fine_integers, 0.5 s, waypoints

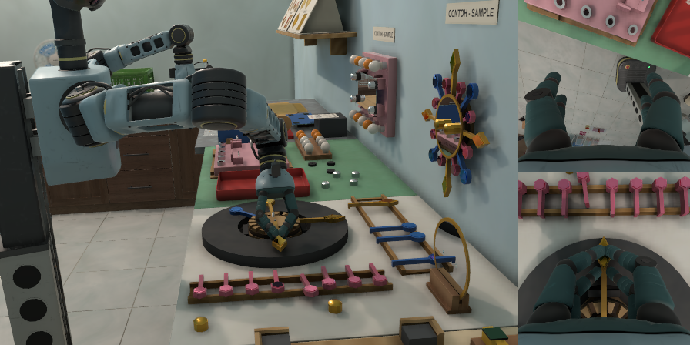R 407 -322 58, -16 -55 -82, -96 29 0, 0, tips 19 -5 131, 19 8 130, -19 10 132, -19 -10 131. L 382 394 227, 0 0 -100, 0 -100 0, 112, tips 19 66 131, 19 -66 131, -19 -66 131, -19 66 131. Base. Camera 53 -1240 488, 31 90 -29, 94 -34 -4
40744,-32220,5845,15578,-20929,4936,0,1857,-490,13076,1857,822,13039,-1857,1009,13150,-1857,-995,13146,38222,39450,22683,31408,-18,-23,11170,1858,6609,13105,1857,-6612,13102,-1857,-6612,13102,-1857,6611,13103,0,0,0

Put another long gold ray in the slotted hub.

40716,-32249,4803,15566,-20947,4932,159,1857,-1090,13076,1857,1122,13039,-1857,1105,13041,-1857,-1094,13045,38220,39446,22684,31413,-18,-10,11170,1858,6609,13105,1857,-6612,13102,-1857,-6612,13102,-1857,6611,13103,-3,4,2
